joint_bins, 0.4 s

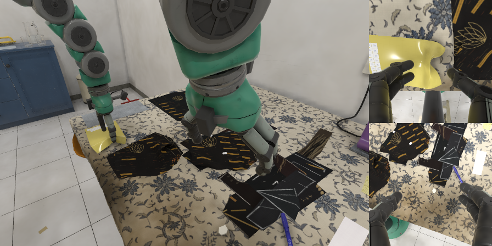R joints 5 9 14 22 -9 16 43, 679 -330 973, 35 21 -91, 50 -87 0, 100, tips 0 -59 146, 12 58 147, -12 58 147. L joints -6 10 -17 29 43 14 86, 522 97 800, 1 4 -100, 11 -99 -4, 57, tips 0 38 145, 12 -36 147, -12 -36 146. Camera 503 -536 1180, 37 77 -52, 90 -44 -1

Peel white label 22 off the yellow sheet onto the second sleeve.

128 128 128 128 128 128 128 202 128 128 128 128 128 128 128 128 128 135 122 133 130 119 128 112 138 128 133 128 128 123 128 128 123 128
